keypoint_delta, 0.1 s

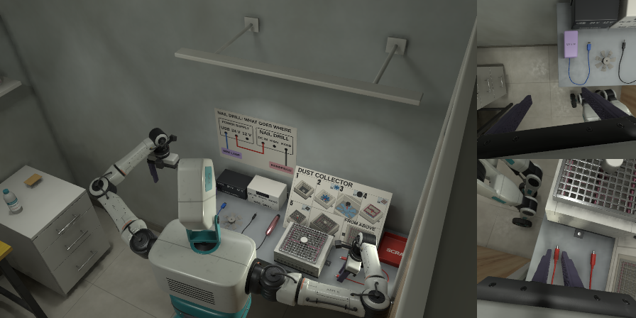R 320 1477 972, -24 97 10, 37 0 93, 25. L -398 1255 1342, 0 100 0, 93 0 -37, 128. Base. Camera 1494, -4 65 76, 100 7 0

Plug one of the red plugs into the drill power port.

R500500499510500524492500477 L500500500 B500500500
